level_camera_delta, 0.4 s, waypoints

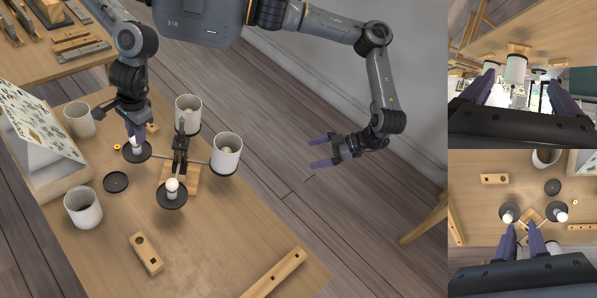R -158 688 582, 0 100 0, -75 -1 66, 24. L 420 835 687, -78 62 7, -10 0 -100, 94. Base. Camera 1145, 10 77 63, 99 -12 0

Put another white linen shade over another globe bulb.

R404618506500519500510 L500500500500500500501 B500500500
